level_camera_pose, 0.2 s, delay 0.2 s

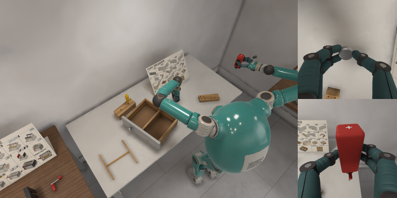R 722 1068 1174, -59 30 75, 78 -3 63, 34, tips 0 -22 142, 12 29 148, -12 29 147. L 203 1336 995, 0 100 -1, -38 1 92, 20, tips 0 18 144, 12 -20 146, -12 -19 146. Base. Camera 1403, -1 80 60, 100 2 0
R680767544441530575578497563034t500500500i500500500m500500500 L551834499500600499462501592020t500500500i500500500m500500500 B500500500

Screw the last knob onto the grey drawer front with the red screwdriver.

R681751544441530575578496563020t500540474i500462485m500461484 L551818499500600499462501592005t500468481i500530486m500528487
